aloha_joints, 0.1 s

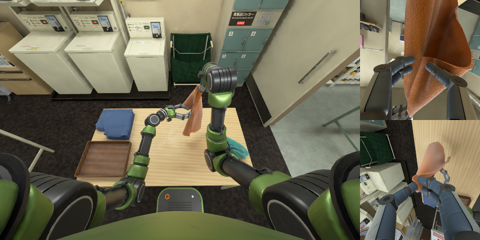R joints -15 25 134 -10 -94 -170, 597 -110 1386, 41 9 -91, -91 1 -41, 0, tips 0 -11 145, 12 3 146, -12 5 147. L joints -9 4 95 59 -37 -152, 599 -53 1176, 14 -98 -17, 98 16 -9, 23, tips 0 20 144, 12 -19 146, -12 -22 146. Torso joints 838. Base. Head 0 57. Camera 125 0 1831, 53 0 -85, 0 -100 0
[-0.165, 0.065, 1.665, 1.025, -0.643, -2.648, 0.19, 0.000, 0.020, 0.144, 0.012, -0.019, 0.146, -0.012, -0.022, 0.146, -0.263, 0.439, 2.339, -0.177, -1.641, -2.973, 0.00, 0.000, -0.011, 0.145, 0.012, 0.003, 0.146, -0.012, 0.005, 0.147, 0.838, 0.000, 0.000, 0.000, -0.002, 0.999]

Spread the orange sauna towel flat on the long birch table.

[-0.165, 0.065, 1.665, 1.026, -0.643, -2.648, 0.22, 0.000, 0.022, 0.145, 0.012, -0.022, 0.146, -0.012, -0.022, 0.146, -0.263, 0.439, 2.339, -0.177, -1.641, -2.973, 0.00, 0.000, 0.009, 0.134, 0.012, -0.013, 0.138, -0.012, -0.013, 0.138, 0.838, 0.000, 0.000, 0.000, -0.001, 0.999]
